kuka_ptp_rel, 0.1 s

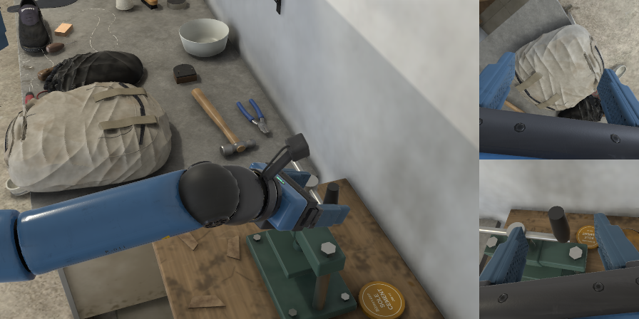R joints 49 30 68 26 -44 149, 595 -712 1104, 75 -41 -52, -48 -88 0, 76. L joints -23 50 64 0 -114 23, 637 -23 1177, 0 0 -100, 0 100 0, 94. Torso joints 845. Camera 24 -858 1689, 67 33 -66, 44 -90 0

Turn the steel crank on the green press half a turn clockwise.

R: PTP_REL {A1 -0.33, A2 2.62, A3 -5.95, A4 1.74, A5 3.08, A6 -2.06}
R: GRIP(46.5)
L: PTP_REL {A1 -0.01, A2 -0.04, A3 0.12, A4 -0.01, A5 -0.06, A6 0.01}
